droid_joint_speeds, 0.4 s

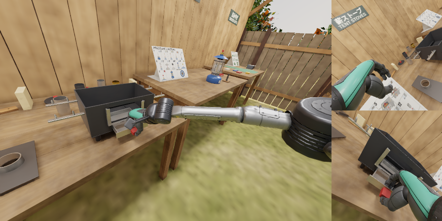R joints 128 38 -111 96 -120 35 -128, 702 -47 68, 20 11 -97, 86 46 23, 25, tips 15 25 124, 21 65 126, 4 64 125, -13 65 122, -29 62 109. L joints 37 58 51 126 72 -95 10, 479 436 322, 48 -1 -88, -88 0 -48, 20, tips 15 -30 124, 24 -64 125, 6 -65 125, -10 -41 66, -21 -39 60. Torso joints 48. Base. Head -17 6. Camera 287 -27 413, 82 -30 -50, -27 -95 13

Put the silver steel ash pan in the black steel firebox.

[-0.01, -0.05, 0.01, -0.08, 0.03, -0.02, -0.04, 0.90, 0.000, 0.000, 0.000, 0.000, 0.000, 0.000, 0.000, 0.000, 0.000, 0.000, 0.000, 0.000, 0.000, 0.000, 0.000, 0.00, 0.00, 0.00, 0.00, 0.00, 0.00, 0.00, 0.79, 0.000, 0.000, 0.000, 0.000, 0.000, 0.000, 0.000, 0.000, 0.000, 0.000, 0.000, 0.000, 0.000, 0.000, 0.000, 0.000, 0.000, 0.000, 0.000, 0.00, 0.00]
